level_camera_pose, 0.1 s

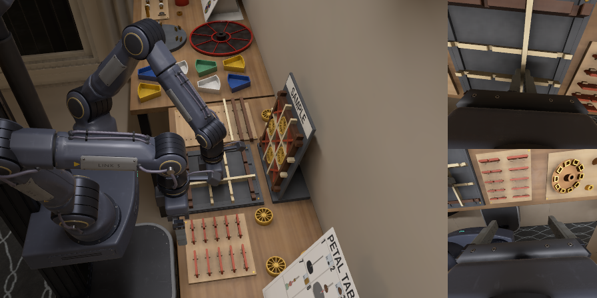R -128 834 584, 0 100 0, 13 0 -99, 110. L -62 1043 877, 0 100 7, 14 7 -99, 7. Base. Camera 1073, -2 72 70, 100 3 0
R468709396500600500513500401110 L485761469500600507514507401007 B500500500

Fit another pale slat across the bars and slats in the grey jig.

L485762469500600503514503401000
